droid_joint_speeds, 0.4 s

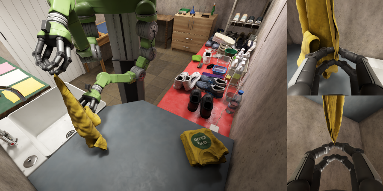R joints -18 48 57 53 118 132 48, 693 -65 1393, 81 2 -59, -2 100 0, 0, tips 18 -9 146, 18 7 145, -18 6 144, -18 -5 144. L joints -38 -2 34 87 -21 -53 135, 640 -102 1091, 96 -22 -17, -22 -97 0, 0, tips 18 8 144, 18 -8 144, -18 -5 143, -18 5 142. Torso joints 723. Base. Camera 1040 265 1621, -72 -9 -69, -8 100 -5

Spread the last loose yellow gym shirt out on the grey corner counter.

[0.00, -0.05, 0.01, 0.04, 0.00, -0.01, 0.01, 1.00, 0.000, 0.000, 0.000, 0.000, 0.000, 0.000, 0.000, 0.000, 0.000, 0.000, 0.000, 0.000, 0.00, -0.01, 0.00, -0.02, -0.03, 0.03, 0.02, 1.00, 0.000, 0.000, 0.000, 0.000, 0.000, 0.000, 0.000, 0.000, 0.000, 0.000, 0.000, 0.000, 0.053, 0.000, 0.000, 0.000]
